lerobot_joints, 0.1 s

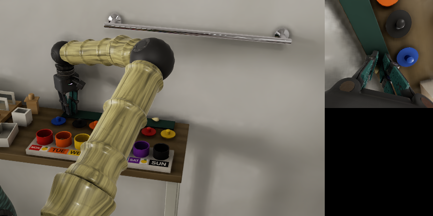R joints 117 15 60 82 -62 -72 5, 828 48 27, 4 0 -100, -78 62 -3, 16. Torso joints 419. Camera -300 -463 714, 87 11 -49, 16 -99 5
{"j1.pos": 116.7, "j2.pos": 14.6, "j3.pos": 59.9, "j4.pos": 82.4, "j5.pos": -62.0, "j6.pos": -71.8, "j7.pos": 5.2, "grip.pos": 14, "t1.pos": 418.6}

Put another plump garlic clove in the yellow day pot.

{"j1.pos": 117.2, "j2.pos": 14.9, "j3.pos": 59.8, "j4.pos": 83.1, "j5.pos": -62.0, "j6.pos": -71.8, "j7.pos": 5.4, "grip.pos": 12, "t1.pos": 418.8}
